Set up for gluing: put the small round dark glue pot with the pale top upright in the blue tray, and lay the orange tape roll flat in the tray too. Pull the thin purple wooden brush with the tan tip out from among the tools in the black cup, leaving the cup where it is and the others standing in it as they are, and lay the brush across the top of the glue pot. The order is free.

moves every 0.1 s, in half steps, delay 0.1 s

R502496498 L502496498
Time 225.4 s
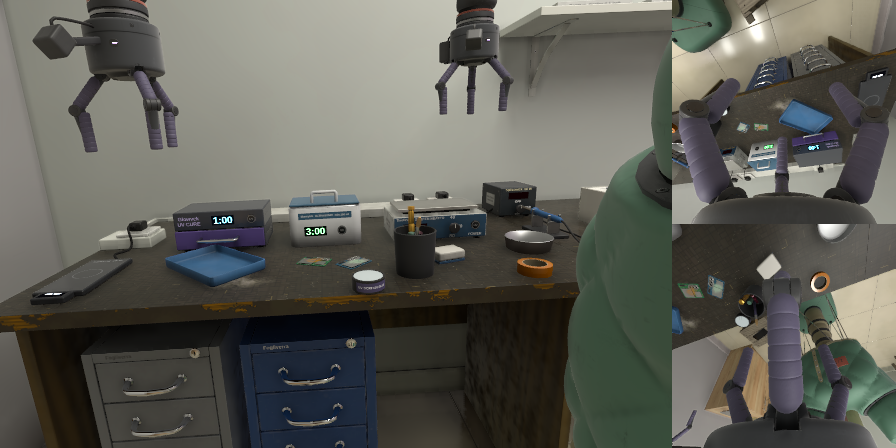C514 R564497433500600500598500522102e618402373 L437505373500600500402500478102e486400315

R516498501 L510488500500498500500
R538498506 L522474503500496498500
R573498514 L552472511498492494500
R607496521 L585484520497484490491
R633496529 L615504530497478488500
R643498531 L628522534495476486500
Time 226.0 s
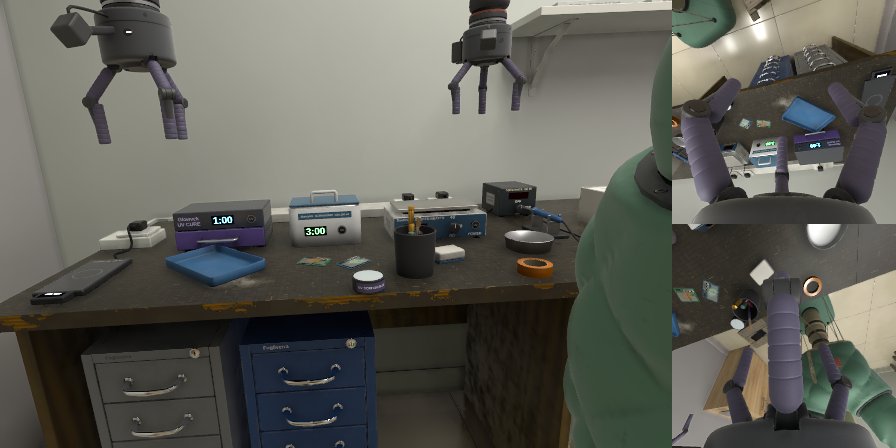C514 R573497435500600500598500522102e624400373 L443503375503600499403502474096e488398314

R629498526 L632532535495474486500
R603496521 L632536535495474484500
R568496511 L632536535497474484500
R540496506 L634536535497474484500
R520496503 L632536535495476484500
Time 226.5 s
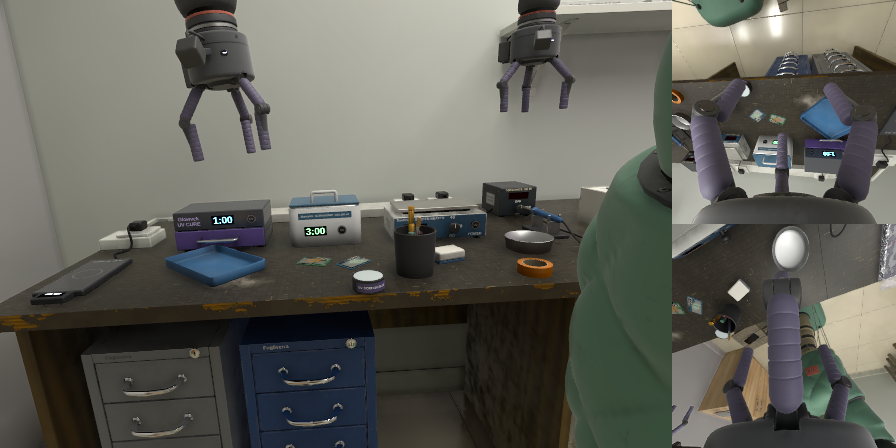C514 R596498440500600500598500522102e637399372 L469509382513599497410510457093e492398319

L632536535495474484500
L632538535495474484500
L634536535497474484500
L634536535497474484500
L634536535497476484500
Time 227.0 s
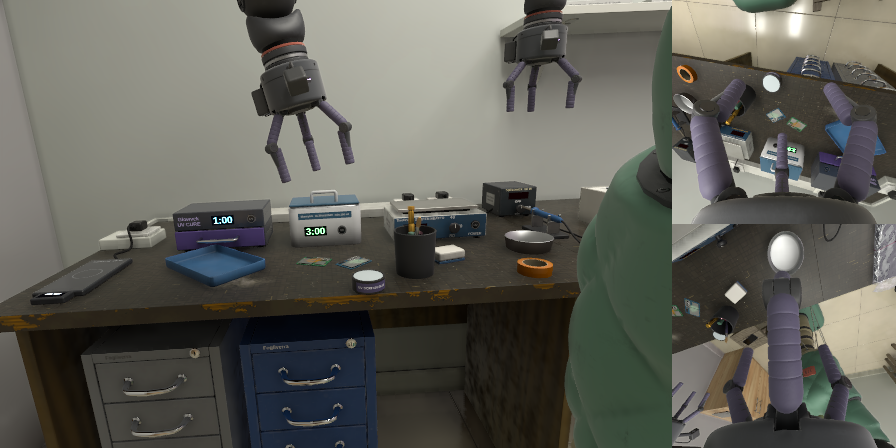C514 R598497441500600500598500522102e638399372 L495517389524597497421517441093e496400327

L632536535497474484500
L632536537497474484500
L632536535497474484500
L632536535497474484500
L632536537497474484500
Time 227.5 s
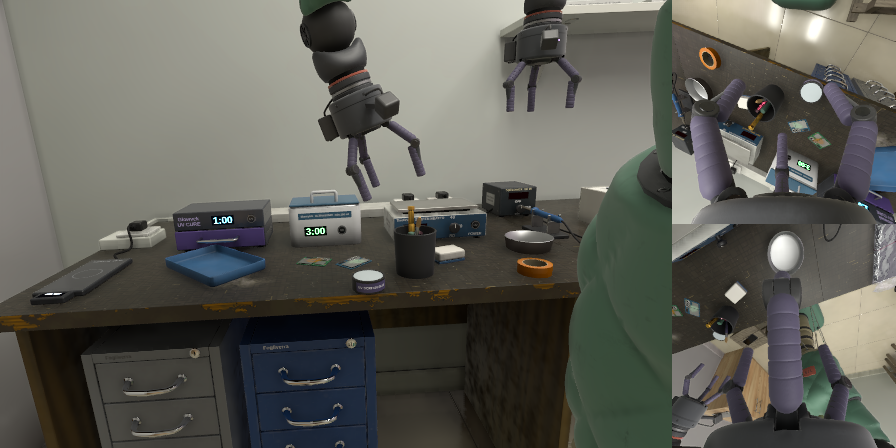C514 R598497441500600500598500522102e638399372 L522525397534594499435523428093e501403337

L630538537495474484500
L630538537495474484500
L630538537497474484500
L630538537497474484500
L630540537497476484500
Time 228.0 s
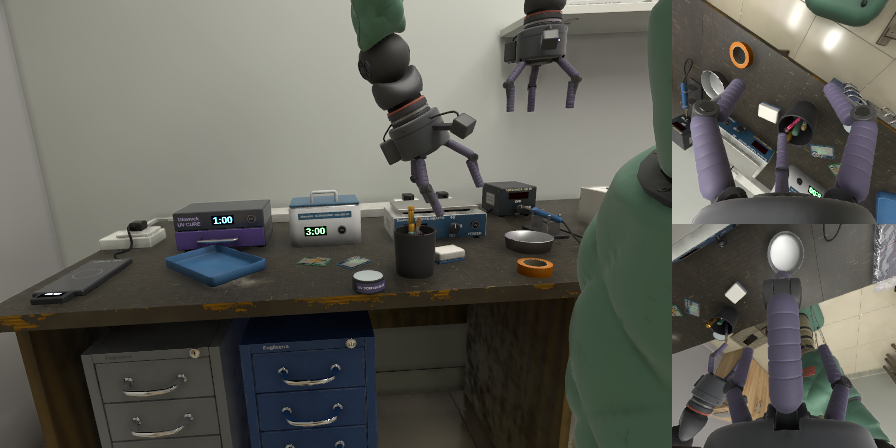C514 R598497441500600500598500522102e638399372 L551534405545589503453526416093e511411351

L628546536497476484500
L626552536499476486500
L620560534499478488500
L613568530499482488500
L591568525500486490500
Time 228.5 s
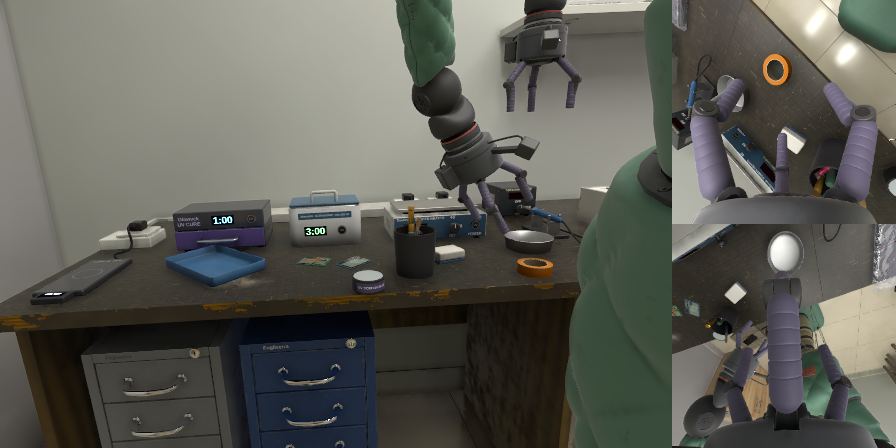C514 R598497441500600500598500522102e638399372 L574543411552585507469527409093e521419360

L565560517
L538542510
L518524505502498498500
L508512500
hold
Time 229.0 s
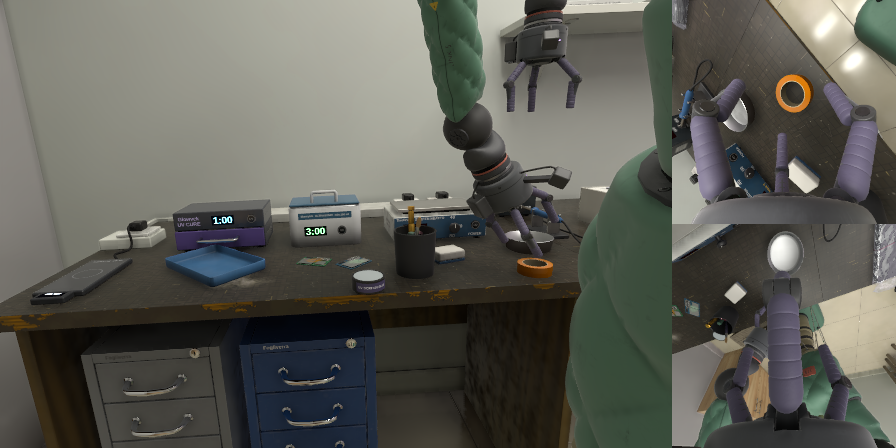C514 R598497441500600500598500522102e638398372 L587555415555583510475528407093e529430367

hold
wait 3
L498496498
R500494496 L498494496
R498494494
hold
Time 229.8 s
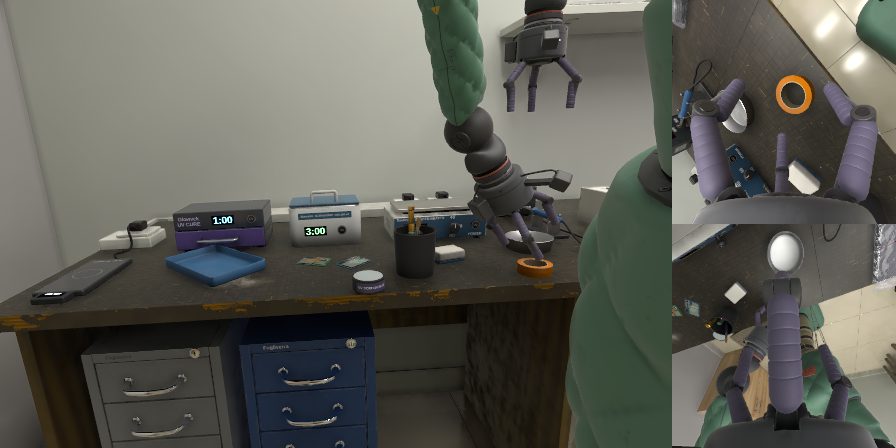C514 R598497441500600500598500522102e638399372 L587555415555583511476528407093e529431367

hold
hold
hold
L506508502
L514520507
L524534507
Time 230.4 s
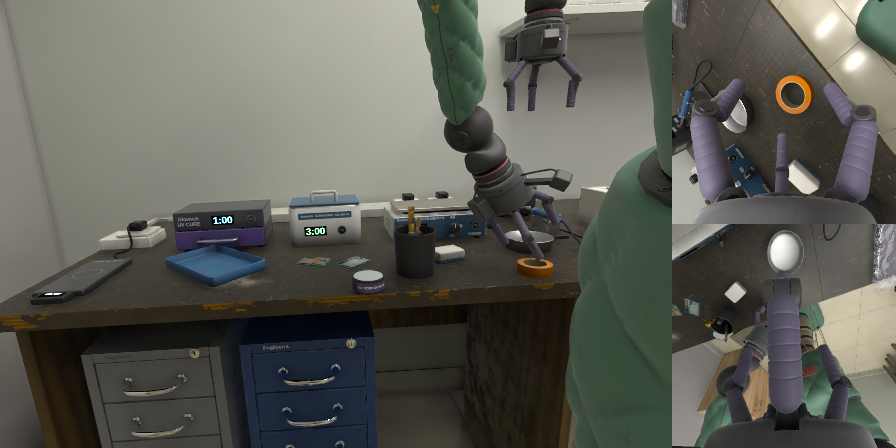C514 R598497441500600500598500522102e638398372 L587555415555583511476528407093e529430367

L528538507
L526536505
R500496498 L522530503
L514520499
L508510500
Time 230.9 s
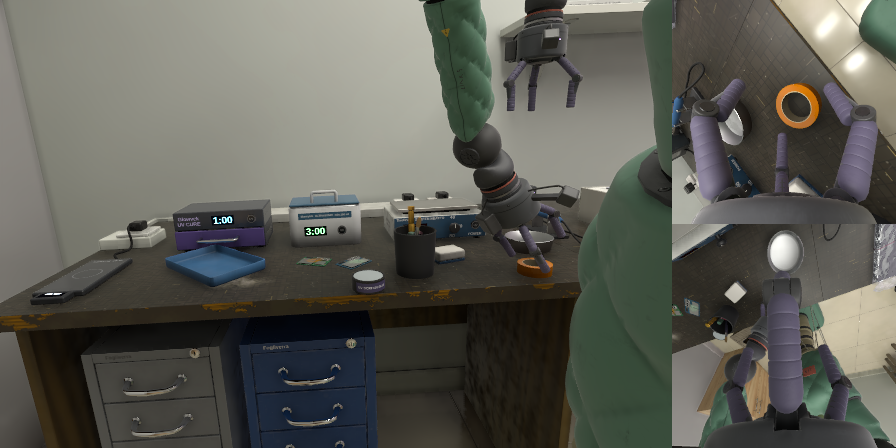C514 R598497441500600500598500522102e638398372 L592562416555583510476528407093e533437371

L504504498
hold
L500498498
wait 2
L500498498500500500471
L502500498
hold
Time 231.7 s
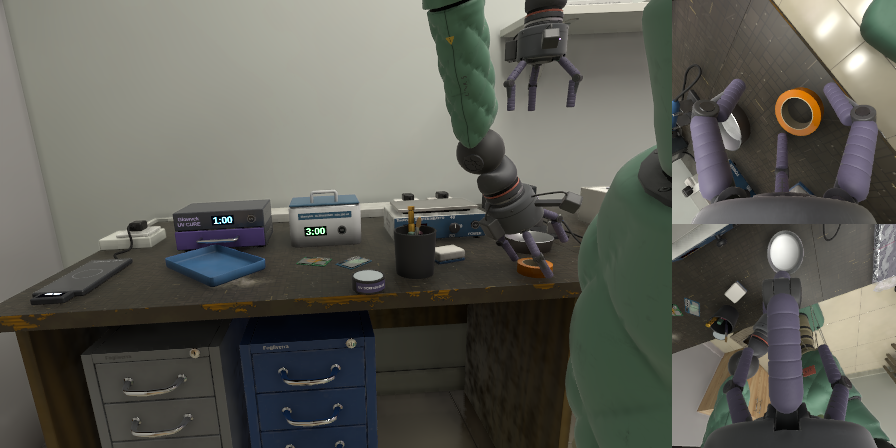C514 R598497441500600500598500522102e638398372 L593564417555583511476528407093e534439371

L502500498
L500498498
hold
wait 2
L500498498500498500496
L500496498
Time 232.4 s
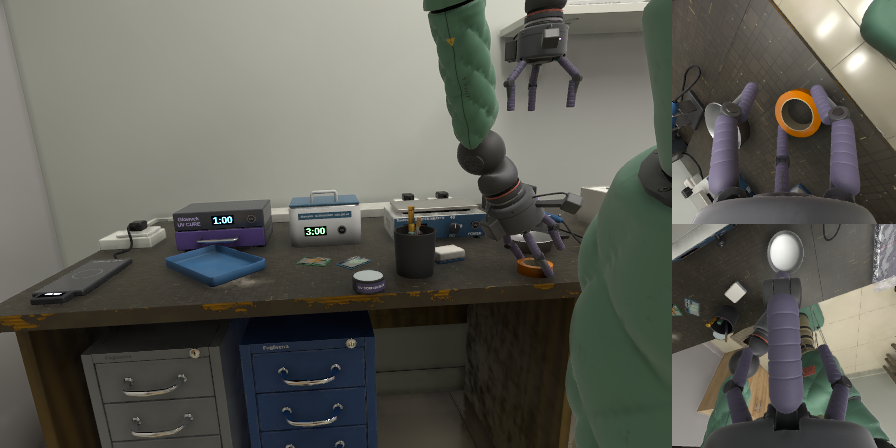C514 R598497441500600500598500522102e638398372 L594565417555583510476528407067e535439371

L500482498
L498468498
L498456498
L498458496
L500468496
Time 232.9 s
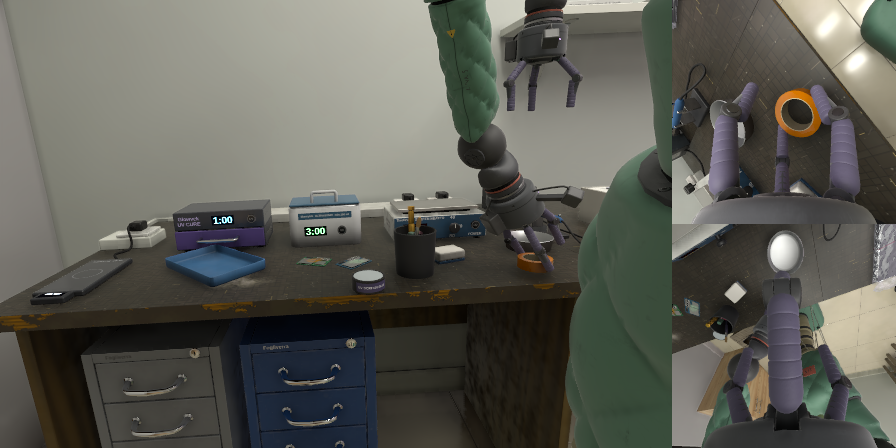C514 R598497441500600500598500522102e638398372 L593560417555583511476528407067e534435370

L500478498
hold
hold
L500496498
hold
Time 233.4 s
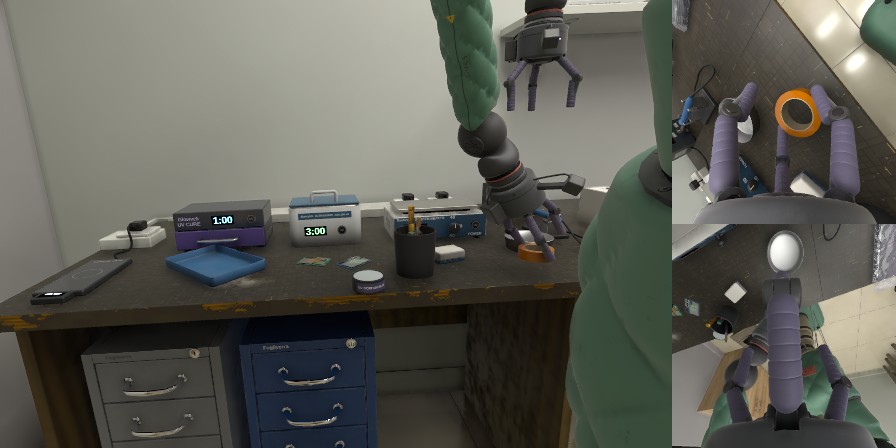C514 R598497441500600500598500522102e638398372 L593557417555583511476528407067e534433369

hold
L500476498
L498450498
L490412500
L480388499500496500500
L460378504500492500500
L437380509500486500500
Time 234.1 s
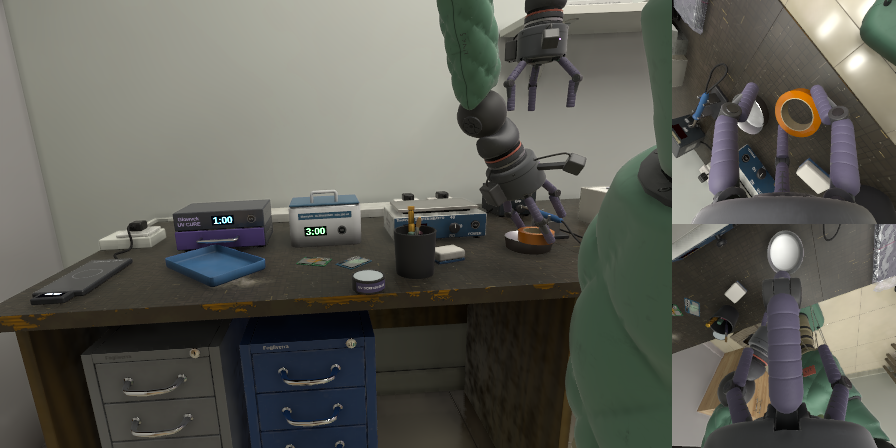C514 R598497441500600500598500522102e638398372 L592547417555583511477528407067e533424366

L413396514498480500500
L391414519500474500500
L377436522500470500500
L369454521500468500500
L363470523500468500500
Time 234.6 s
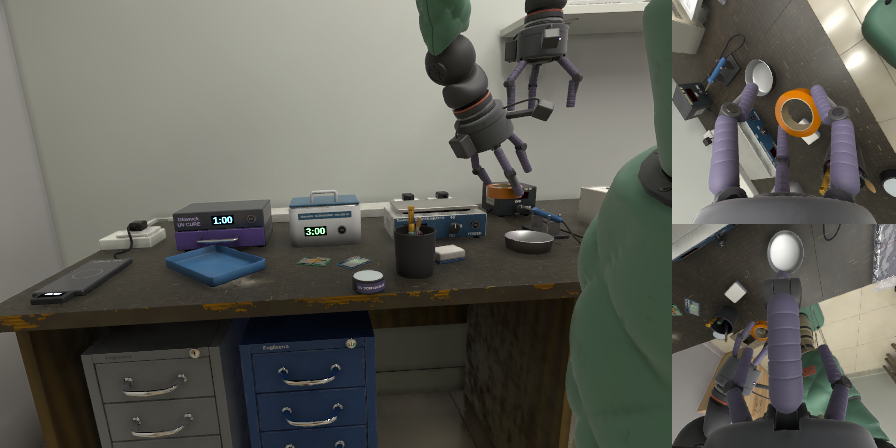C514 R598497441500600500598500522102e638398372 L575527420552583519490528404067e523410355

L361482523500466500500
L359494523500466500500
L359500525500466500500
L359508525500466500500
L359512525500466502500
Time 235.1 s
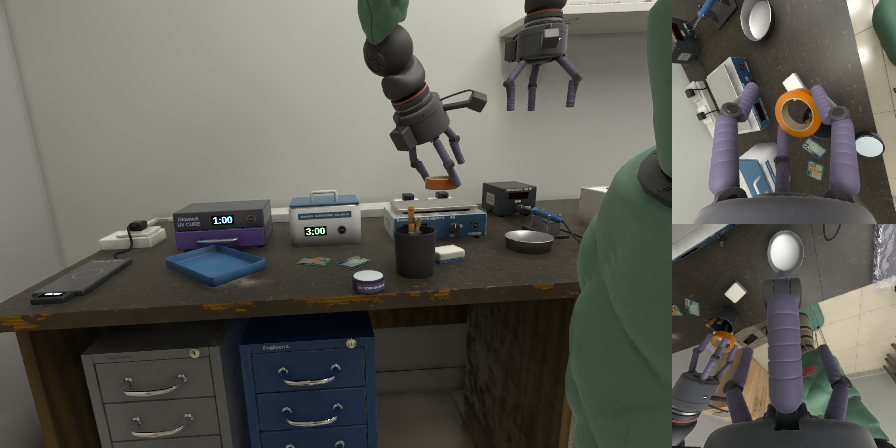C514 R598497441500600500598500522102e638398372 L548524425547583531513528405067e510409348

L361518523500466502500
L361520523500466502500
L361522523500466500500
L361524523500466500500
L363526523500466500500
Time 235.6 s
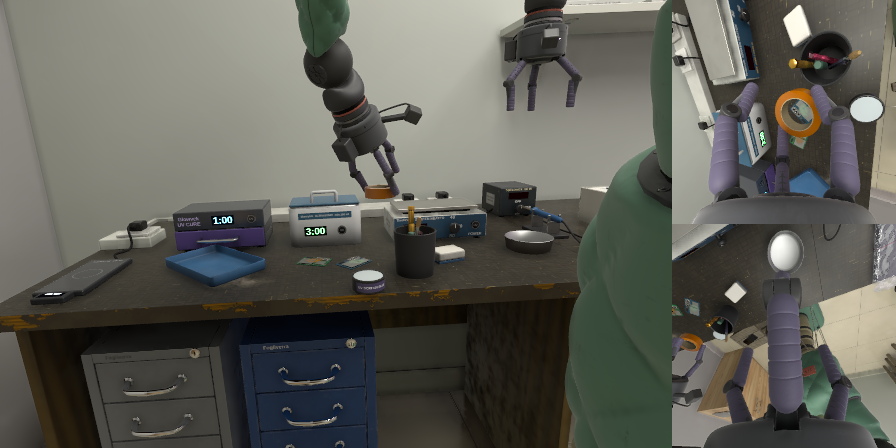C514 R598497441500600500598500522102e638398372 L516528431538583541537528411067e497415345

L363526523500466502500
L363524523500466502500
L361524523500466502500
L363526523500466502500
L361526523502466502500
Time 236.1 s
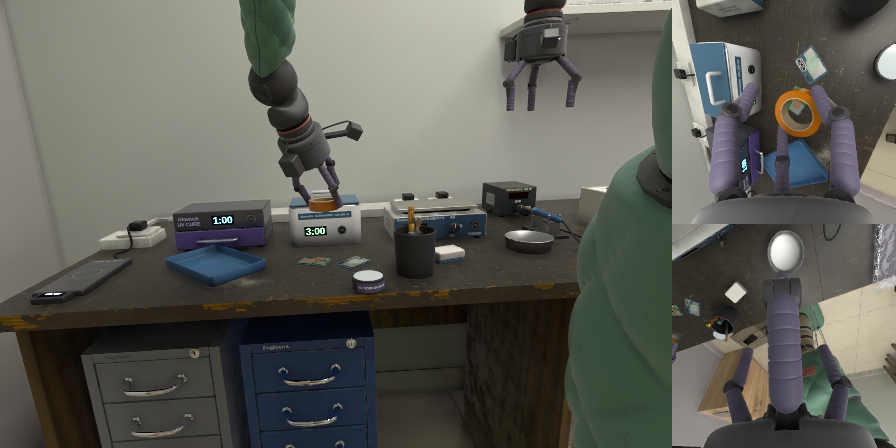C514 R598497441500600500598500522102e638398372 L491533436529583548554527421067e490422345

L363528523502466502500
L363530523502466502500
L367538521500466500500
L369546519500466500500
L381562518500470500500
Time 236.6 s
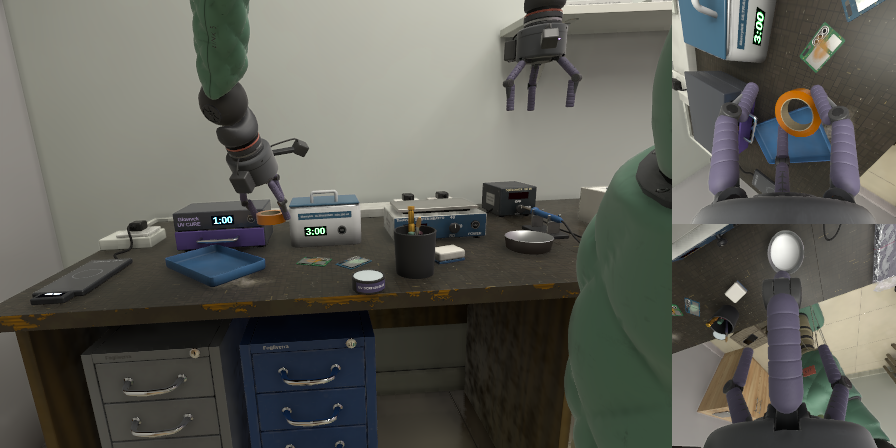C514 R598497441500600500598500522102e638398372 L463540441517583553571527435067e482433347

L397572517500474502500
L429574510502482502500
L462562506502488502500
L484540501
L496520500
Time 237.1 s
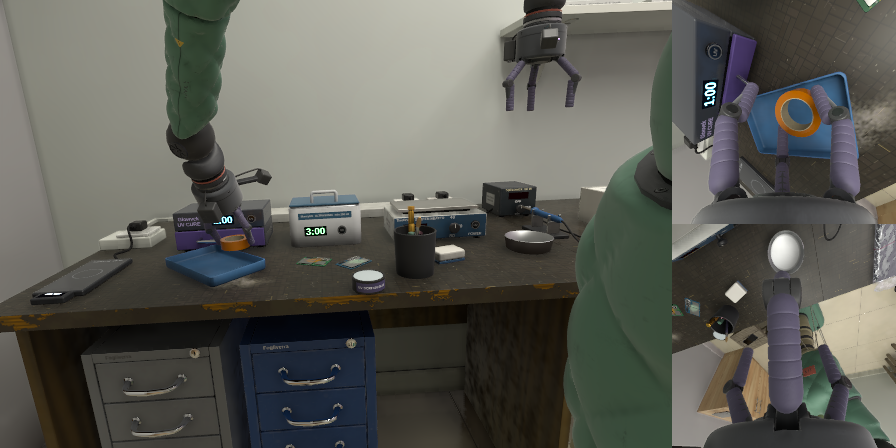C514 R598497441500600500598500522102e638398372 L444554445508583555581527448067e478452350

L502508498
hold
hold
hold
hold
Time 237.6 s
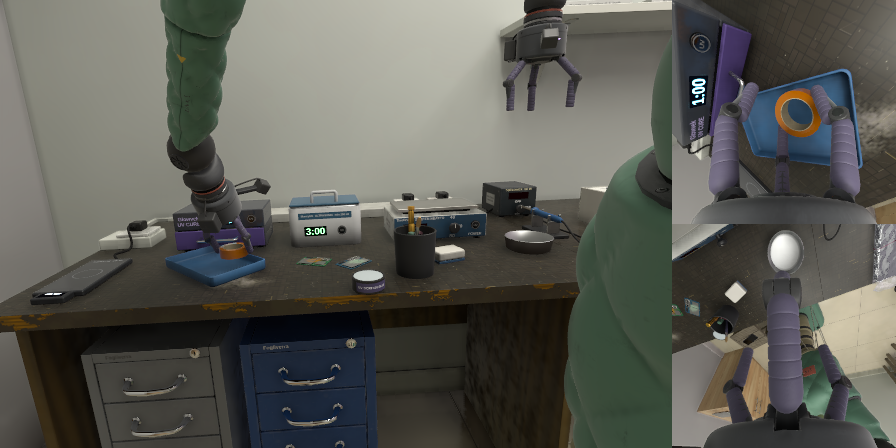C514 R598497441500600500598500522102e638398372 L443557445507583556581528449067e477454351

hold
hold
L506494500
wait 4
L502510496
L502526494500498502500
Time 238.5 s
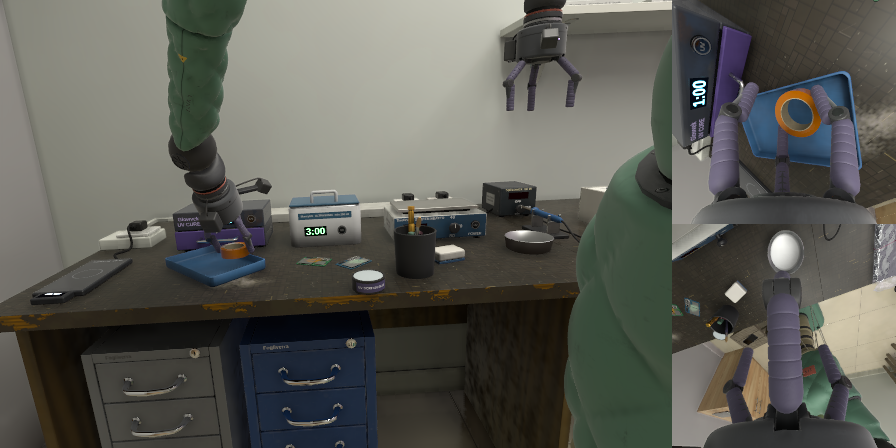C514 R598497441500600500598500522102e638398372 L444557445507583556581528449067e478454351

L502536494
L502536496
L502524498
L502512498500500500511
hold
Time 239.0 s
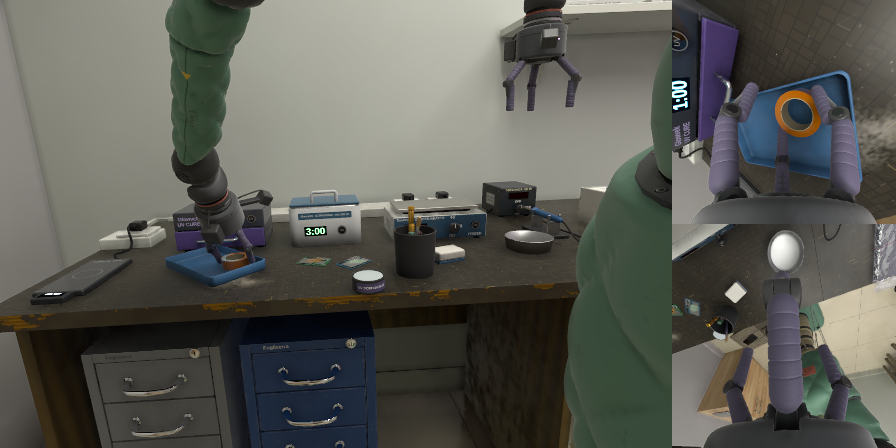C514 R598497441500600500598500522102e638398372 L444563445506583556581528449067e478459352

hold
hold
hold
hold
hold
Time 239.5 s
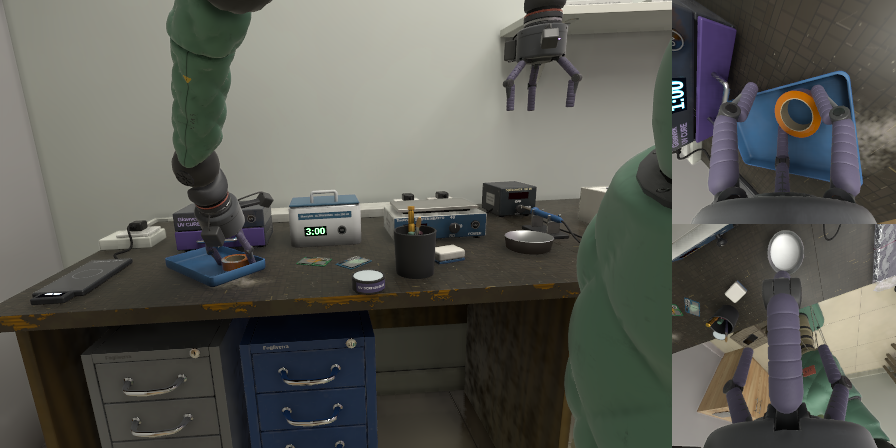C514 R598497441500600500598500522102e638398372 L444564445506583556581528449073e478460352

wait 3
L502496498
hold
hold
L502476492
L505452484
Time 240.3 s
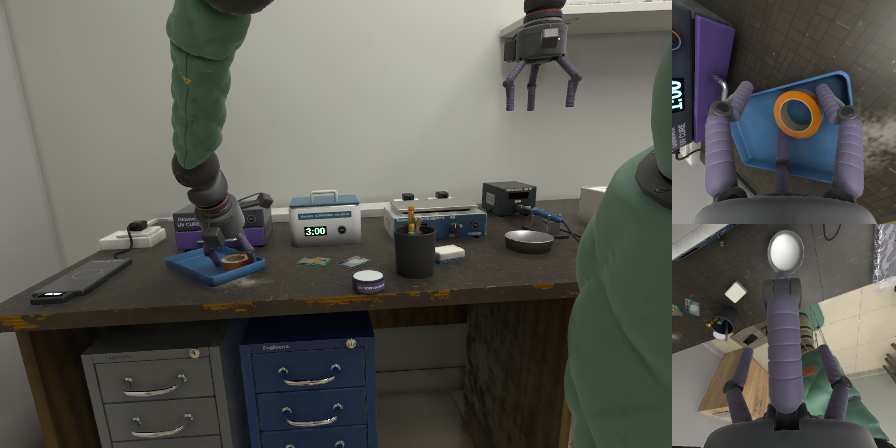C514 R598497441500600500598500522102e638398372 L444564444506583556581528449078e478459352

L520426469500492502500
L540416456502484502514
L563432451502476500500e511382473
L573456452504470500500e519408479
L576480456502468500500e531438484
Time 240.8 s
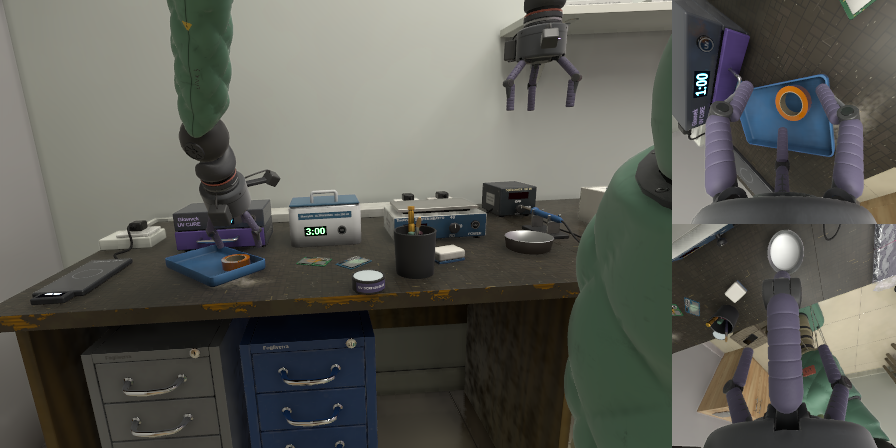C514 R598497441500600500598500522102e638398372 L450551438501582557585529457078e478443347

L570492459502470502500e543464480
R502498498 L564494463500474502500e553486477
L558498463500476502500e555496475
L558500465500478500500e558506471
L562504465502476500500
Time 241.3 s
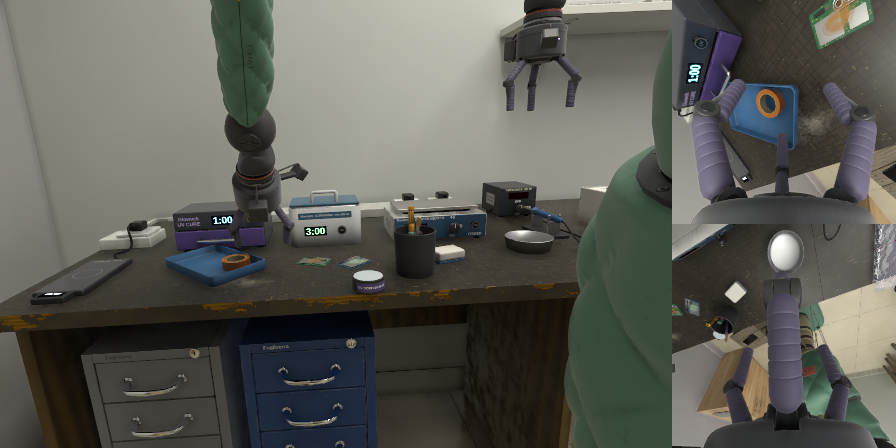C514 R598497441500600500598500522102e638398372 L462550431488581557592531475092e487434342

L572502462502472500500
L582502456502468500500
L597500449504462502500
L607500443504458502500e586504466
L615500440504454502500e579494478
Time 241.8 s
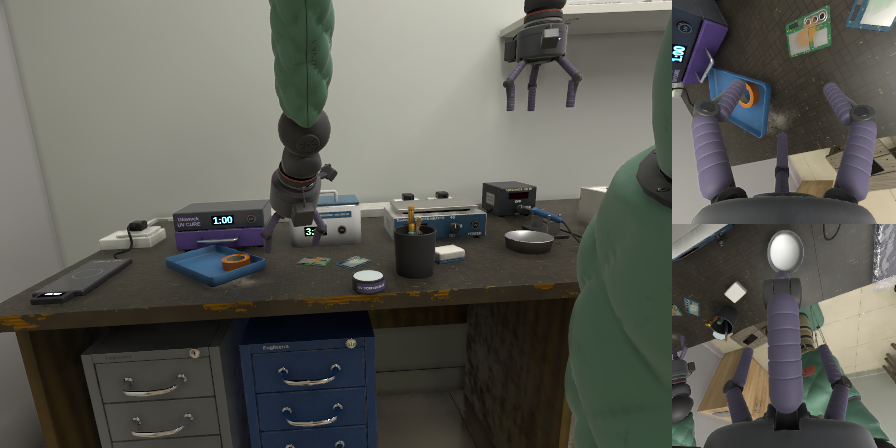C514 R598497441500600500598500522102e638398372 L477550424476580555595531496092e502436334

L619502436504452502500e564482501
L619502436504450502500e559480517
L619500436504450502500e559480529
L617502438504450502500e562488539
L611506439504450502500e568502541
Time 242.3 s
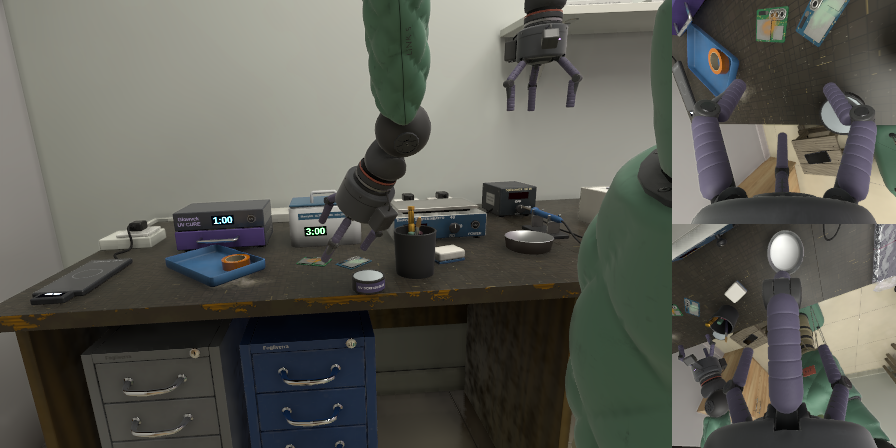C514 R598497441500600500598500522102e638398372 L500551411458578546590532529092e516432332

L589514450504456502500e560514541
L556522469504468502500e542524538
L527524485502480502500e522524537
L508518496e508520532
L502510500
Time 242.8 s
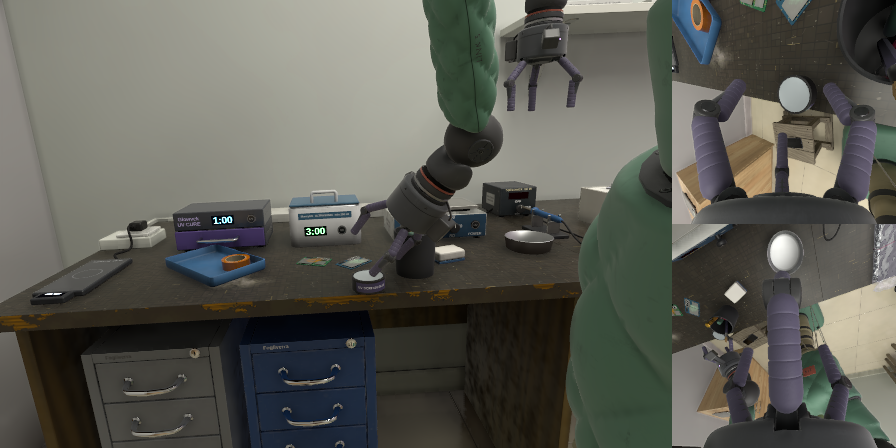C514 R598497441500600500598500522102e638398372 L514555404446577536580532551092e526434339

hold
hold
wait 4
L498498498
hold
hold
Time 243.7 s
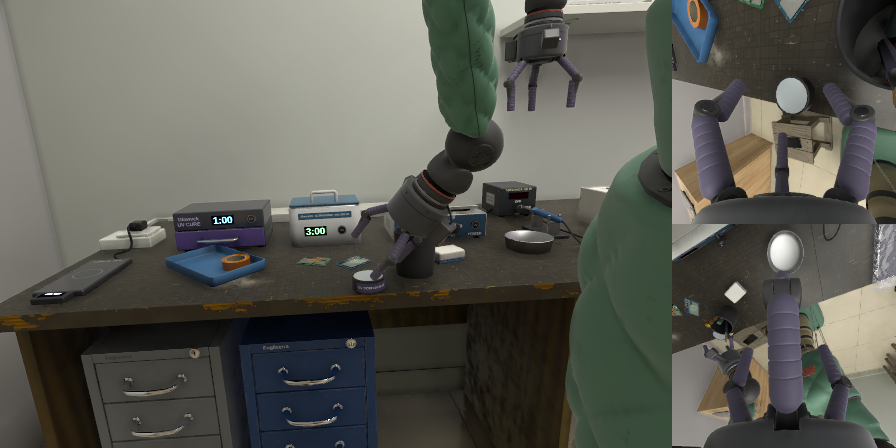C514 R598497441500600500598500522102e638398372 L514556404446577535580532551092e526435341

hold
L498500498
L490506501
L482516505
L475526511
L473532513502498500500
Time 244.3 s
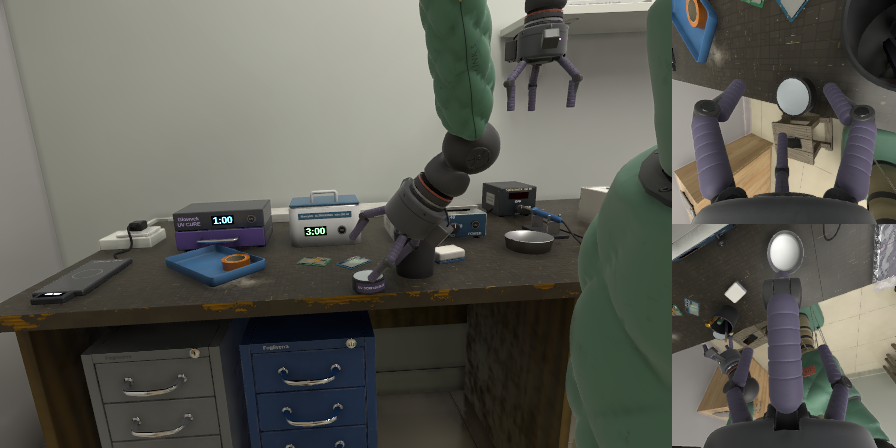C514 R598497441500600500598500522102e638398372 L512558405446577535579532551092e525437342

L475530513
L479526511
L486516507500500500500
L492510504
hold
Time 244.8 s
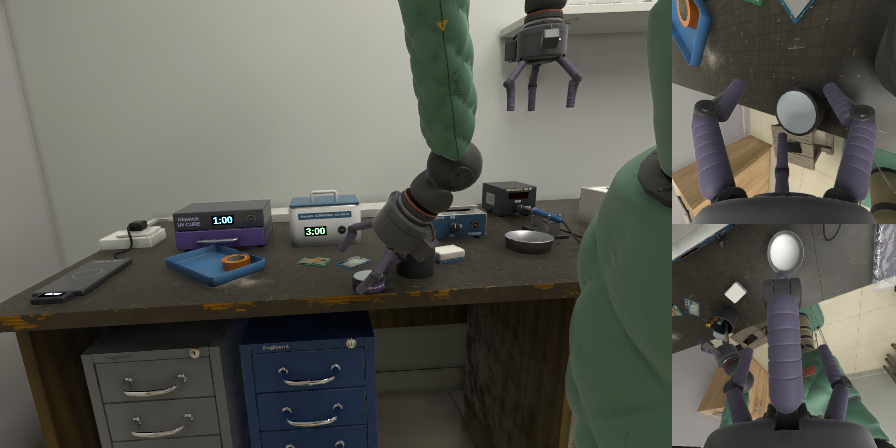C514 R598497441500600500598500522102e638398372 L508563408446576535579532552092e523442344

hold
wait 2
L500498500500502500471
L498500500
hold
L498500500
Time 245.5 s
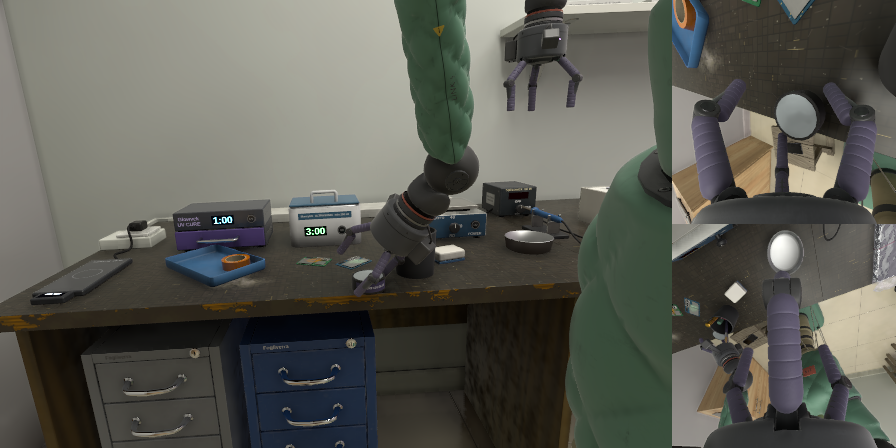C514 R598497441500600500598500522102e638398372 L508564408446577535579532551091e523442345

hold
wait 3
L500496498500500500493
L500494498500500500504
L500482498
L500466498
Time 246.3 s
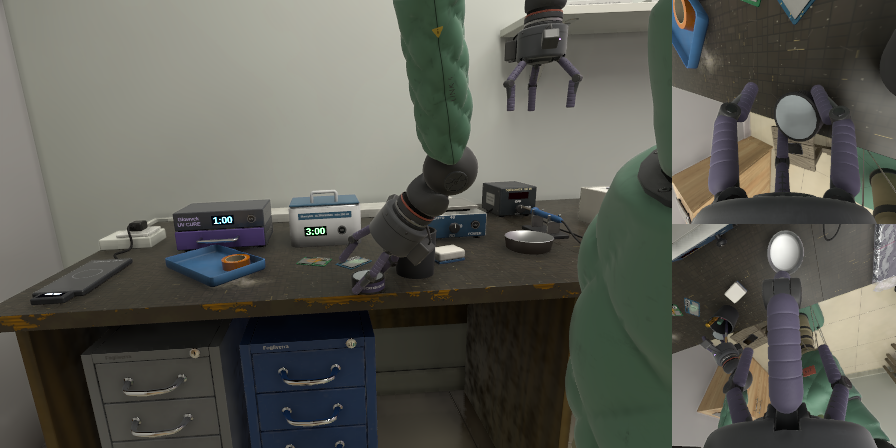C514 R598497441500600500598500522102e638398372 L507564408446577535580532551068e523443345

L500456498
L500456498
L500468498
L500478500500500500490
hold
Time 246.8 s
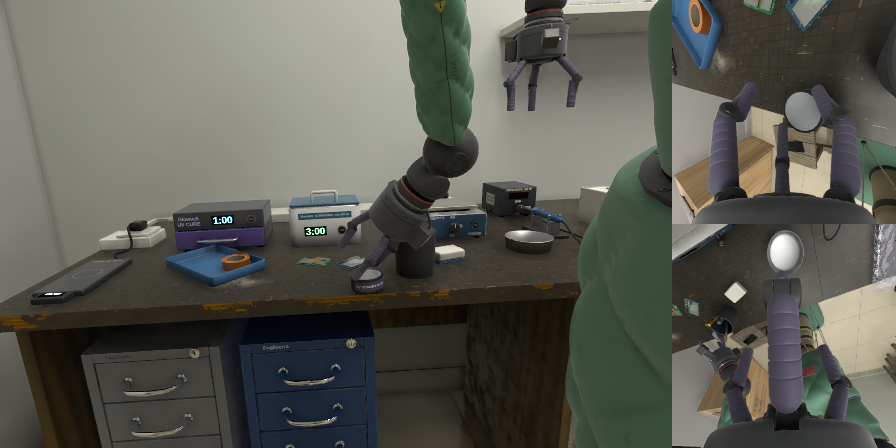C514 R598497441500600500598500522102e638398372 L507558408446577535580532551069e523437343

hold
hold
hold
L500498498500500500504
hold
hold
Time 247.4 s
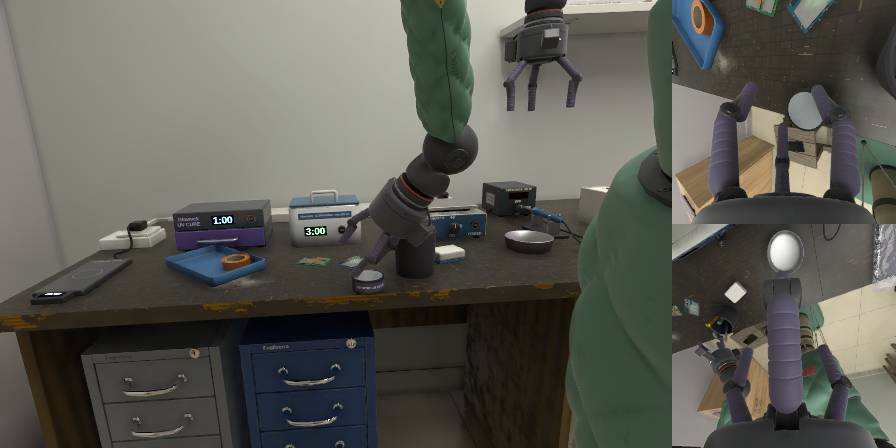C514 R598497441500600500598500522102e638398372 L507557408446577535580532551064e523436342

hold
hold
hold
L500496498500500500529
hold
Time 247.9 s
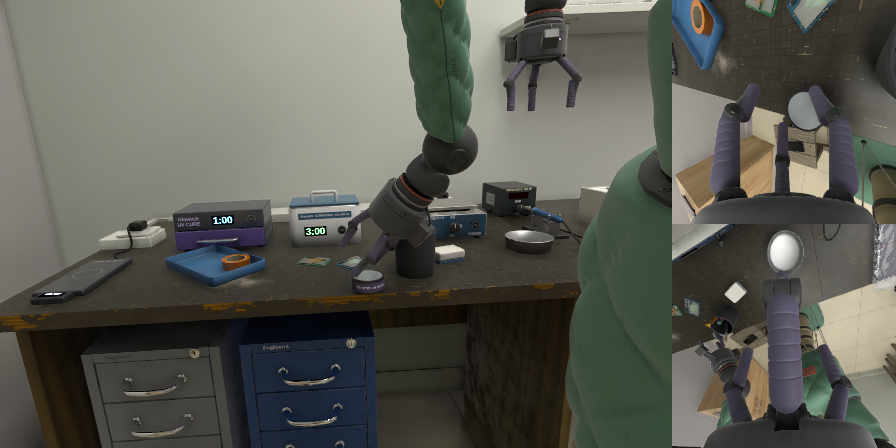C514 R598497441500600500598500522102e638398372 L507557408446577535580532551065e523437342

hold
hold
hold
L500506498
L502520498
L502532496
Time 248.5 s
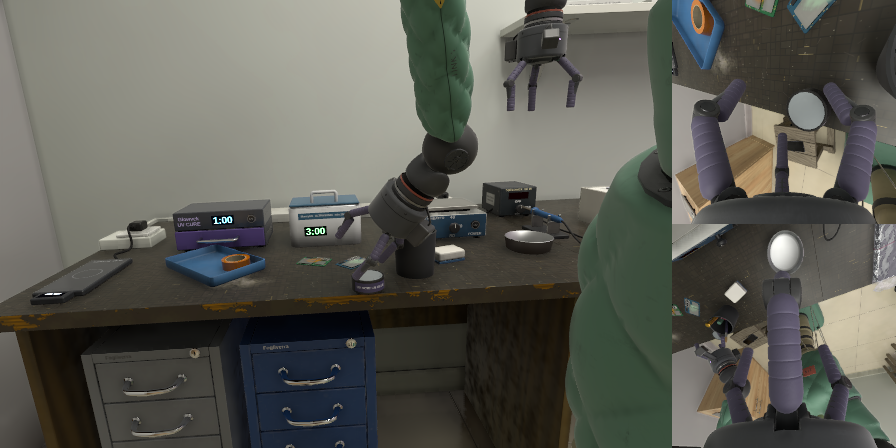C514 R598497441500600500598500522102e638398372 L507557408446577535580532551092e523437342

L504536496500498500500
L502528498
L502518498
L500508498502500500500
hold
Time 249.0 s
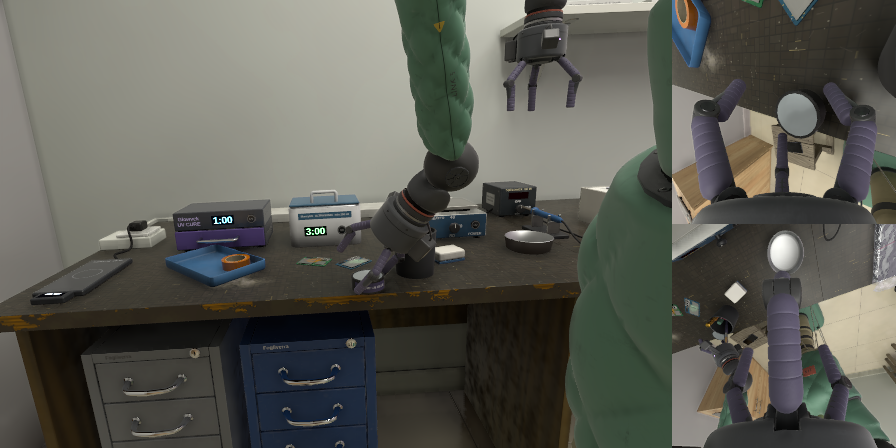C514 R598497441500600500598500522102e638398372 L508564408446577534579532552092e523442345

hold
hold
L500498498500500500466
L500500500
L498502500
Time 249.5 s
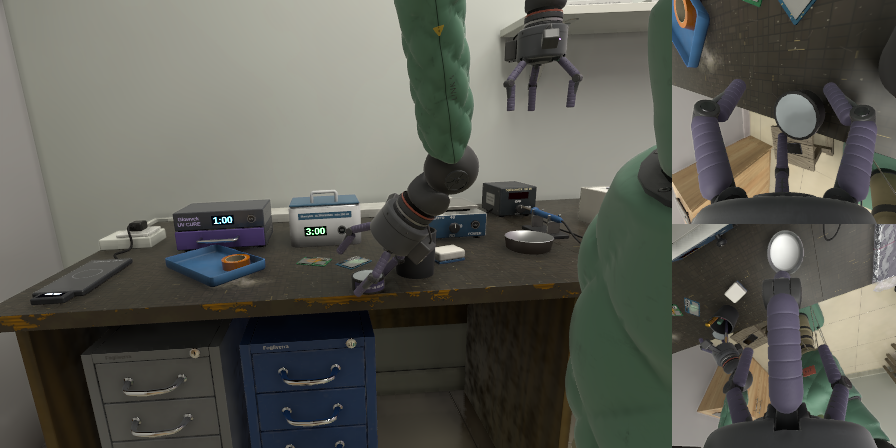C514 R598497441500600500598500522102e638398372 L508564408446577535579532552092e523442345

hold
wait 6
L500496498
L500484498
L500468498
L500456500
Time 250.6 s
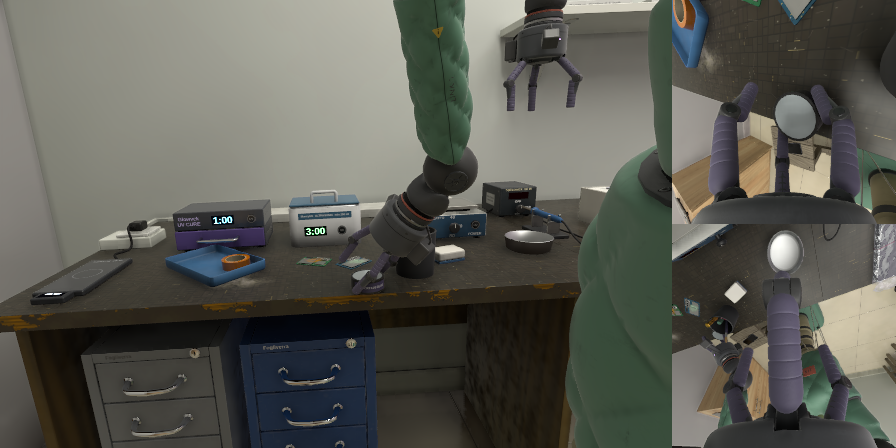C514 R598497441500600500598500522102e638398372 L508564408446577535579532552068e523443345

L500456500
L500466498
L500478500
hold
hold
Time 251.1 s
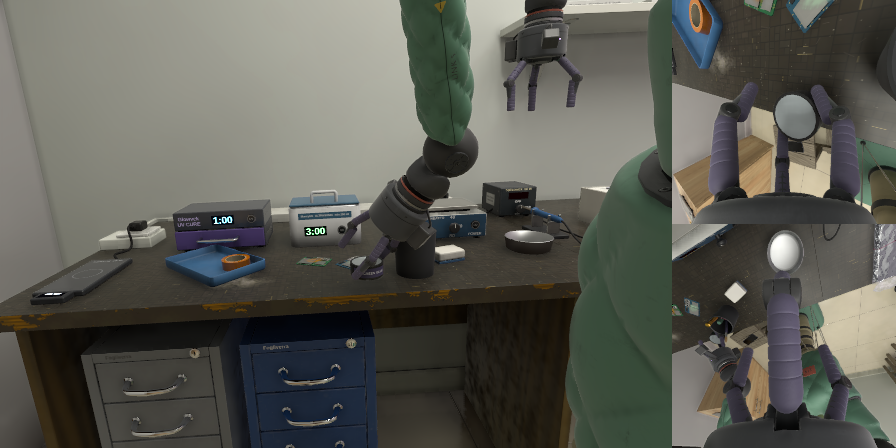C514 R598497441500600500598500522102e638398372 L507558408446577535579532552068e523437343

L500494498
hold
hold
hold
L482494505
L459492516
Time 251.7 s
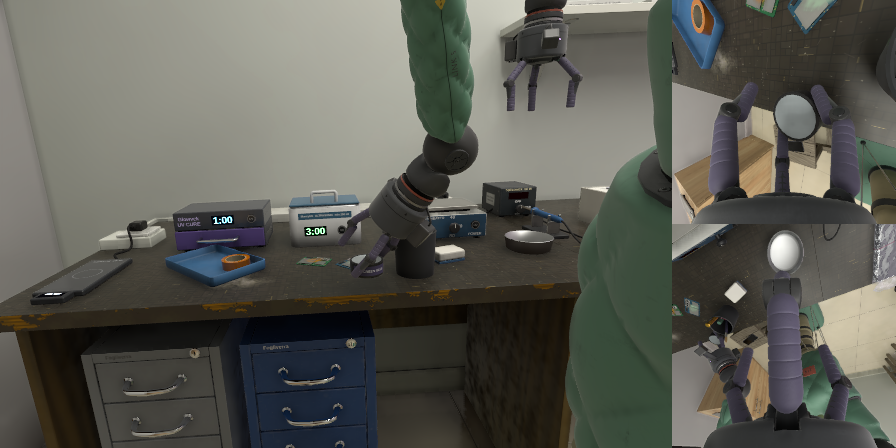C514 R598497441500600500598500522102e638398372 L507557408446577535579532552068e523437343

L428490530
L404488541
L387486548500498500500
L379486550
L377484550
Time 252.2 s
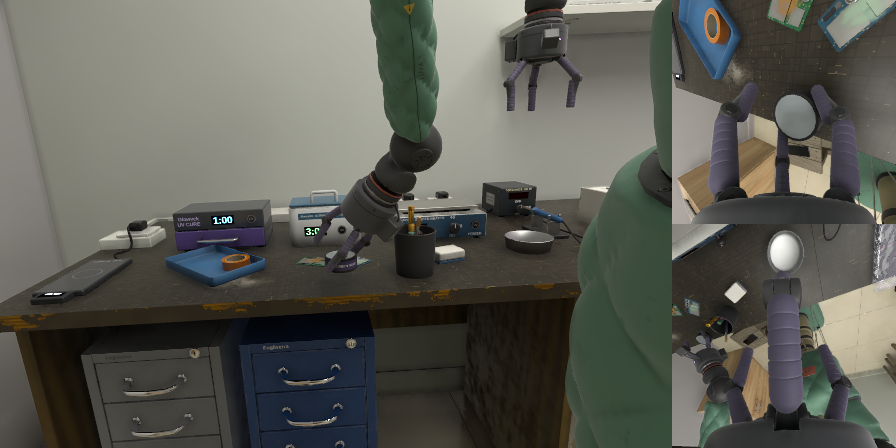C514 R598497441500600500598500522102e638398372 L494556415446577535579532552068e516438344

L377484550
L375484552
L375484552
L377486552500498500500
L377484552
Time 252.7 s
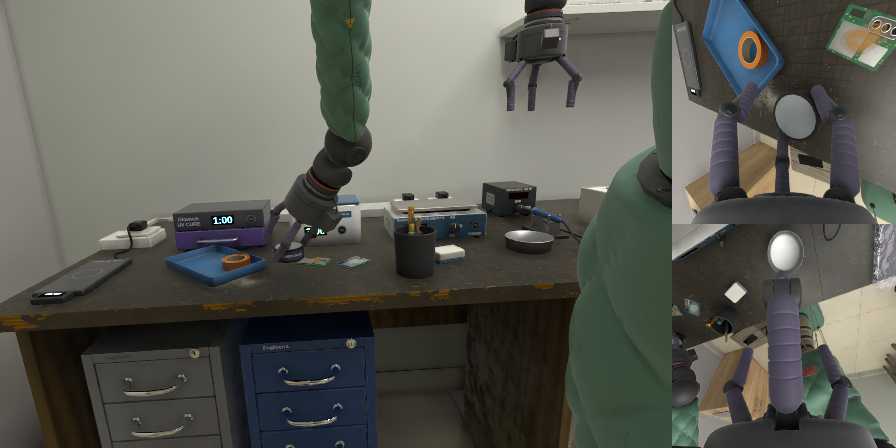C514 R598497441500600500598500522102e638398372 L469554426446577534579532553068e506441347

L379484552
L377484550
L377484550
L377486552
L379492552
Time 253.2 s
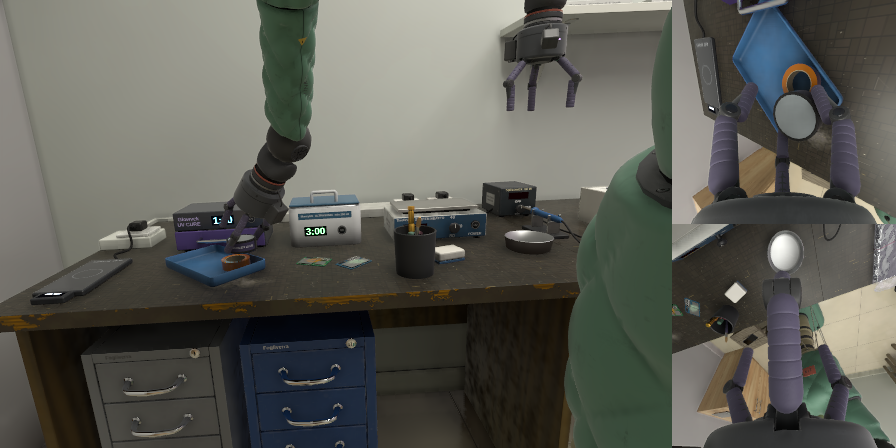C514 R598497441500600500598500522102e638398372 L444552436446577533578532553068e496447352

L389502549
L416516536
L447524521
L476522509
L492512504
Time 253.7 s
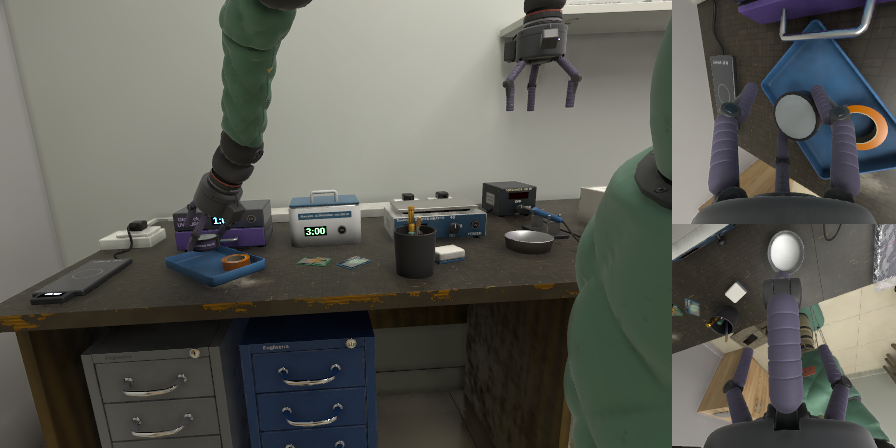C514 R598497441500600500598500522102e638398372 L423554445446577533578532553068e488459358

hold
hold
L502496498500498500500
hold
hold
